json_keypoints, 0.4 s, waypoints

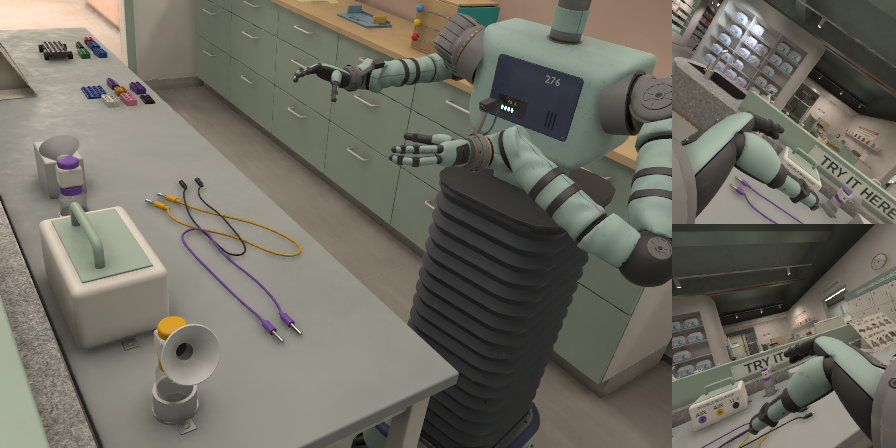R 246 -448 256, 87 40 -27, 48 -79 37, 81, tips 13 -10 103, 18 89 104, 3 90 105. L 442 -33 313, 45 -89 -8, -89 -44 -6, 81, tips 13 10 103, 18 -89 104, 3 -89 105. Base. Camera 1237 533 708, -65 -57 -51, -70 71 11
{"right": {"points": [140.8, -495.9, 288.6, 221.6, -407.7, 237.5, 269.9, -487.4, 275.1], "thumb": [12.6, -10.3, 103.3], "index": [17.8, 89.0, 104.3], "middle": [3.4, 89.6, 105.3]}, "left": {"points": [387.8, 74.3, 322.4, 396.6, -54.9, 309.8, 486.5, -10.2, 316.3], "thumb": [12.7, 10.3, 103.3], "index": [17.8, -89.0, 104.3], "middle": [3.4, -89.5, 105.3]}, "base": [0.0, 0.0, 0.000]}

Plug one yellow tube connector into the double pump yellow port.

{"right": {"points": [145.3, -499.5, 286.2, 225.8, -411.1, 234.9, 274.3, -491.0, 272.3]}, "left": {"points": [392.2, 70.5, 320.7, 400.9, -58.7, 307.8, 490.8, -14.1, 314.1]}, "base": [95.0, -50.9, 0.157]}
